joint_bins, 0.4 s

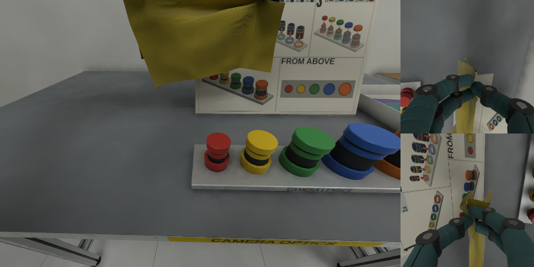R joints 101 55 -59 116 81 -98 -99, 480 -99 235, 35 0 -94, -94 -1 -35, 0, tips 0 0 144, 12 10 147, -12 16 144. L joints 102 56 -59 119 -99 98 85, 466 96 231, 35 0 -94, 94 0 35, 0, tips 0 14 143, 12 1 143, -12 4 144. Torso joints 446. Base. Head 0 40. Camera 190 0 196, 77 0 -64, 0 -100 0

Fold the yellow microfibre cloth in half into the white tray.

128 128 128 128 128 128 128 0 128 128 128 128 128 128 128 128 128 128 128 128 128 128 128 128 0 128 128 128 128 128 128 128 128 128 128 125 74 128 128 128
